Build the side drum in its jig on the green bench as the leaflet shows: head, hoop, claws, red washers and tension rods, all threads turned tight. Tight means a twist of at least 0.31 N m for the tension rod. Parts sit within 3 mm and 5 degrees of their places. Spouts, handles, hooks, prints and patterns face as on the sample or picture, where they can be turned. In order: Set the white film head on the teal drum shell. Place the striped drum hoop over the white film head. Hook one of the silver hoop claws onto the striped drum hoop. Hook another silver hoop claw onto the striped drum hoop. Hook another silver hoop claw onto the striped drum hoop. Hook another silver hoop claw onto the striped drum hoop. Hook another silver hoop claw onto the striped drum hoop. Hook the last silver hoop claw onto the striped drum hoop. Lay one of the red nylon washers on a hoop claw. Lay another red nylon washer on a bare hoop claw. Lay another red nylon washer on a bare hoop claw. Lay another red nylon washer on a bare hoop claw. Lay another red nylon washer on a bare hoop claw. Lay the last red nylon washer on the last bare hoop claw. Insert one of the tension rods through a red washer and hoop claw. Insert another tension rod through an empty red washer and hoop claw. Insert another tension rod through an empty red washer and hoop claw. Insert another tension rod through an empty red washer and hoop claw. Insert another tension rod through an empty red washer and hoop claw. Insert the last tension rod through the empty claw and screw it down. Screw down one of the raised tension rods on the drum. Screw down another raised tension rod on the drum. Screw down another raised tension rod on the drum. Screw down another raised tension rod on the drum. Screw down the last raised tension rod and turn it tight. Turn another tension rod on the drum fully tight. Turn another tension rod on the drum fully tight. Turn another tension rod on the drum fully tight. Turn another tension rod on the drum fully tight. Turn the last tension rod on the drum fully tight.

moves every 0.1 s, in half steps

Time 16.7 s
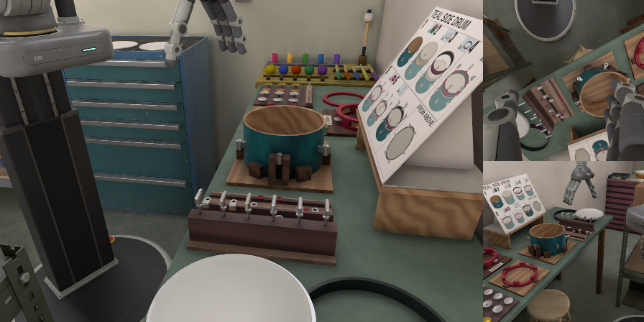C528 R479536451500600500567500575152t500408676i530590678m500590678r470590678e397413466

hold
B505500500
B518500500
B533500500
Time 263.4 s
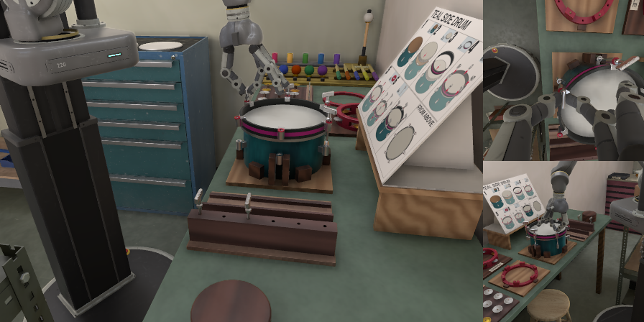C528 R502569491510599498597489477002t500486675i530603674m500511677r470595676e440421469

R500502500500532500500
R500502500500558500500
R500500500500580500500
R500498500500588500500
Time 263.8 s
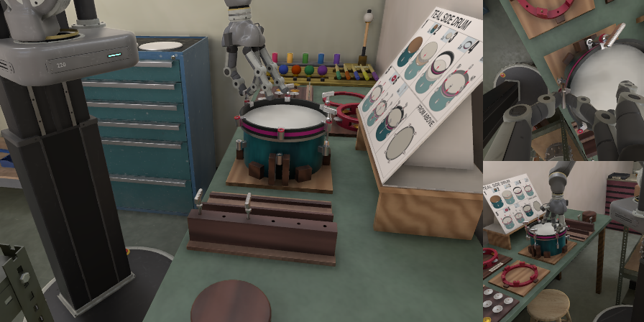C528 R502570491508599493574490434002t500486675i530603674m500511677r470595676e441422474

R500496500498586499500
R500492500498568499500
R500490500500544500500
R500492500500520500500
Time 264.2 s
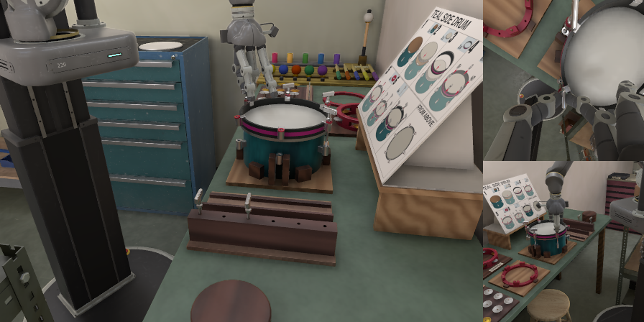C528 R502569491504599490538490408002t500486675i530603674m500511678r470595676e440423480

hold
hold
R498500499500500500500
hold
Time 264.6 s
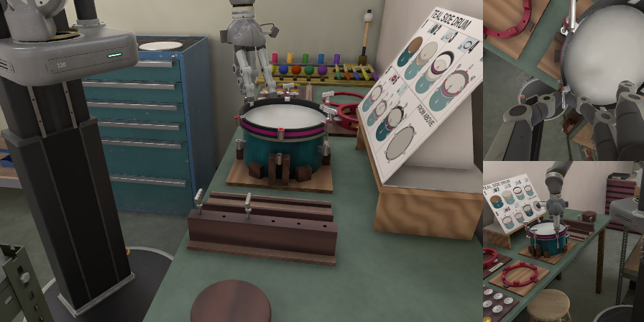C528 R502569491504599490537490408002t500486676i530603674m500511678r470595676e440423480

hold
R500496500
Rt500512495m500483492
R500496500500502500500t500505498i500502499m500493497
R500494500498504499500t500499500i500501500m500501500
R498496499496508498500t500498500m500502500
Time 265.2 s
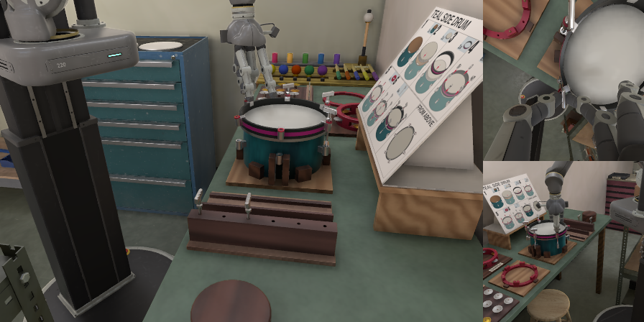C528 R502569491504599490536489407004t500485676i530603673m500512678r470595676e440423481

R498498499496510498500t500497500m500503500
R496500498496508498500t500497500i500499501m500504500
R497496496496504498500t500496500i500509494m500504500r500512494
R498482490496492498500i500513491r500518490
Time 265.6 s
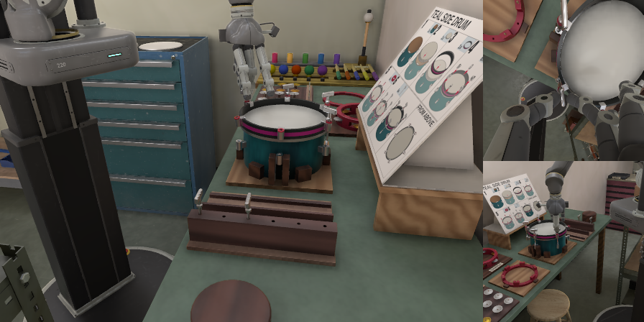C528 R502568491504599487531486406010t500482676i530603673m500516678r470595676e439423483

R497466483496482498500i500515489m500502500r500518489
R498460463498474499500i500513489r500515490
R499466444500470500500i500509492r500513490
R498482421501470503500i500506495r500509492
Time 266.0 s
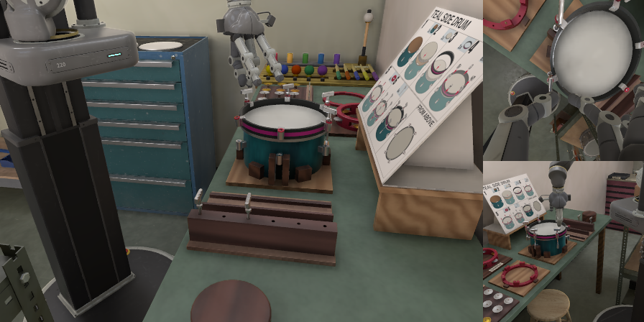C528 R502561483508599487547484413015t500480676i530621660m500518678r470620662e433418477

R498496403501472503500i500504497
R500510395502474501500r500505496
R498520390502472501500r500505496
R499524388502472501500
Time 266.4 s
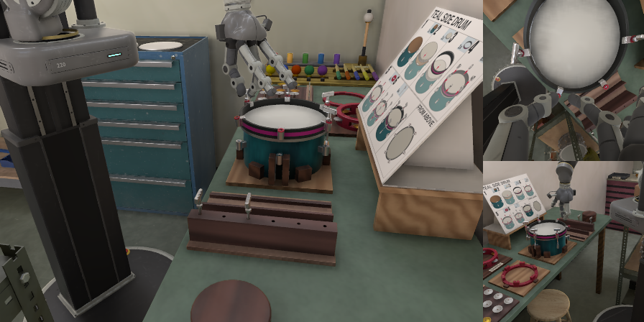C528 R502562460509599490566486426015t500480676i530625657m500518678r470622660e433417465

R498526390500472500500
R496524389499472502500
R497522392499472502500
R500524391502474501500
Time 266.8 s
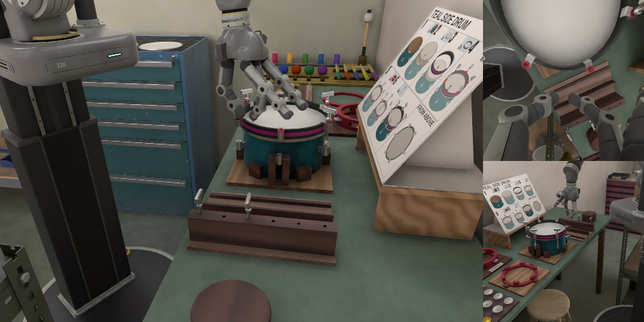C528 R501568435510599492580487442015t500480676i530625657m500518678r470624657e436420451

R498524390502472501500
R497524387500472500500
R498524386500472500500
R499526388500472500500
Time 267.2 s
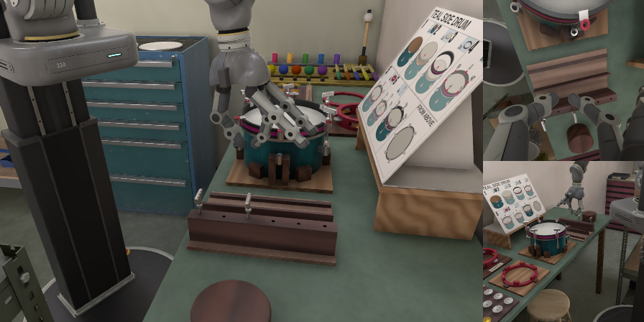C528 R501573410511599496591489461015t500480676i530625657m500518678r470624657e438425432

R499528393500472500500
R498526408499476502500
R499522424499482502500
R500518449500486500500
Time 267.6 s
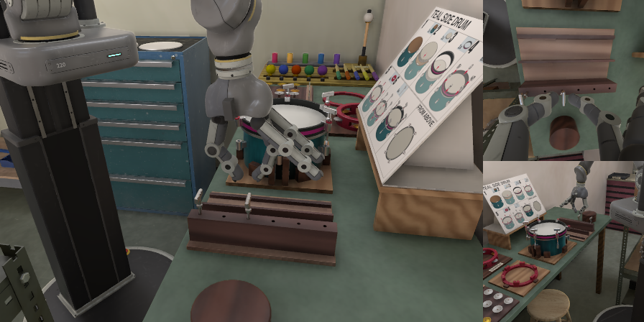C528 R501579389510599498597490478015t500480676i530625657m500518678r470624657e438433417

R499514470498492499500
R498508486
hold
R500500500500500500500
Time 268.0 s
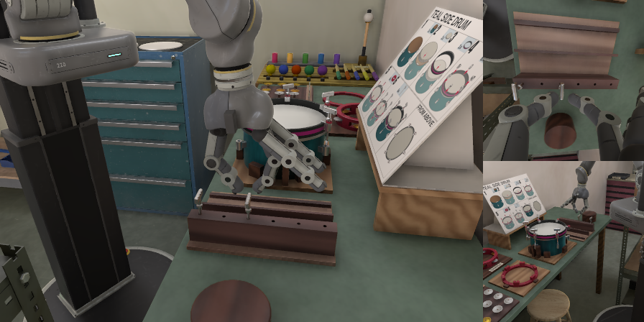C528 R501581385510599498598490482015t500480676i530625657m500518678r470624657e438436413

hold
hold
R500502500
R502506501
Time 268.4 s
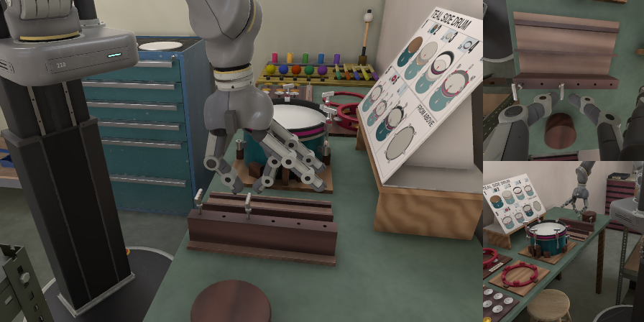C528 R501582385510599498598490482015t500480676i530625657m500518678r470624657e438436413

R502514501
R500522500
R500526500
R500524500
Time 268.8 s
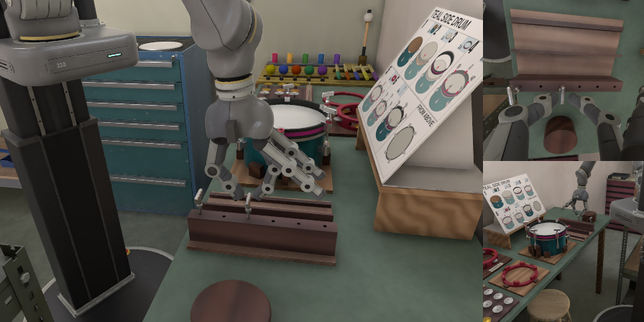C528 R501585385510599498598490482015t500480676i530625657m500518678r470624657e440438412

R500516500
R500510500
R500506500
hold
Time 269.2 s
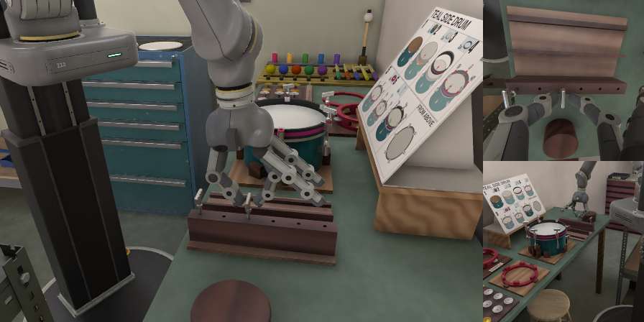C528 R501589385510599498598490482015t500480676i530625657m500518678r470624657e441440411

hold
Rt500506500m500495500
hold
Rm500495500
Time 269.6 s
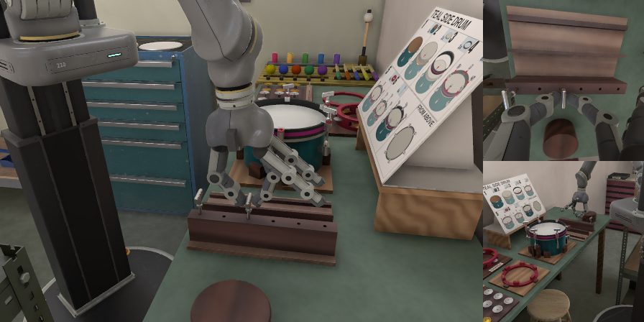C528 R501589385510599498598490482009t500483676i530625657m500515678r470624657e441440411

Rt500506500m500495500
Rt500501500m500495500
Rt500504498i500499501m500494497
Rt500509495i500495504m500486493r500496503
Rt500515493i500493506m500479489r500492506
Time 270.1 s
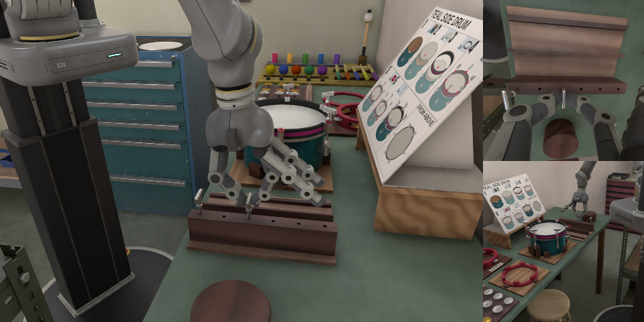C528 R501589385510599498598490482003t500486676i530623658m500512678r470623658e441440411

Ri500493506r500493506
Ri500492506r500492506
Ri500492506r500492506
Ri500492506r500492506
